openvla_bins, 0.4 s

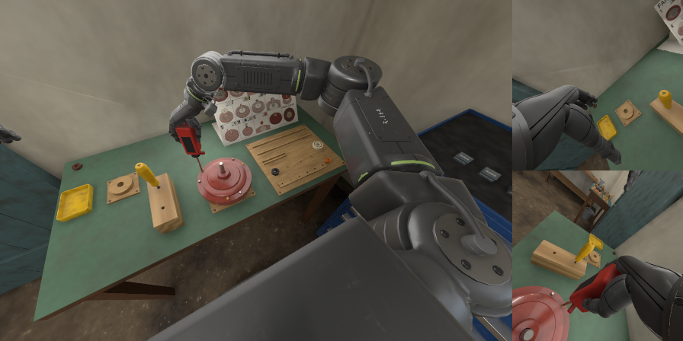R -195 -95 504, 0 60 80, -99 11 -8, 35, tips 16 18 104, 16 67 105, 3 65 105, -10 63 101, -23 62 92. L -445 -29 298, 0 60 80, 46 71 -53, 81, tips 13 10 103, 18 -89 104, 3 -90 105, -11 -90 102, -24 -88 86. Base. Camera 570, 0 -60 -80

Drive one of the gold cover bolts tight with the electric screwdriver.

128 129 130 128 128 128 66 128 128 128 128 128 128 128 128 128 128 128 128 128 128 128 128 128 128 128 128 128 255 128 128 128 128 128 128 128 128 128 128 128 128 128 128 128 128 128 128
